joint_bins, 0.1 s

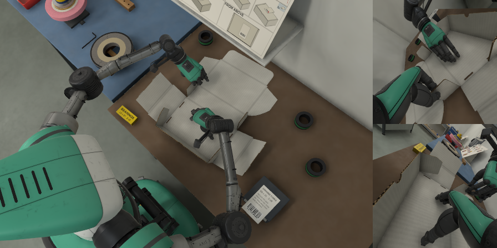R joints 65 24 -66 85 81 -64 -38, 506 34 16, 2 1 -100, 6 100 1, 96, tips 15 -12 123, 21 106 124, 0 112 125, -13 107 122, -28 104 102. L joints 77 39 -65 65 103 -72 -75, 613 183 69, 15 0 -99, -1 100 0, 0, tips 14 -36 124, 18 -49 125, 5 -49 125, -12 -46 121, -27 -87 110. Torso joints 221. Base. Camera 235 -327 1183, 19 33 -92, 71 -70 -11

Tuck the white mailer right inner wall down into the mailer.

127 128 128 129 127 129 130 255 128 128 128 128 128 128 128 128 128 128 128 128 128 128 128 129 127 128 126 129 126 126 0 128 128 128 128 128 128 128 128 128 128 128 128 128 128 128 128 128 128 128
